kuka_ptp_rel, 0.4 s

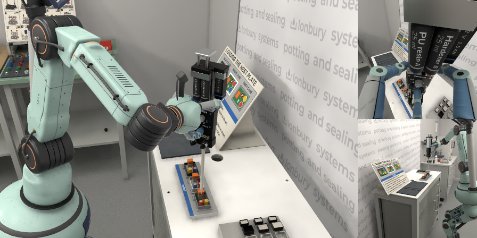R joints 55 3 105 76 98 -4, 398 -146 375, 63 72 -30, 61 -69 -38, 75, tips 0 -29 146, 27 33 145, -57 33 146. Torso joints 200. Base. Camera 185 -920 845, 17 83 -53, 98 -20 0

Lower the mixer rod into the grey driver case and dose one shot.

PTP_REL {A1 -0.29, A2 0.38, A3 0.76, A4 -0.06, A5 -0.53, A6 -1.06}
GRIP(60.8)
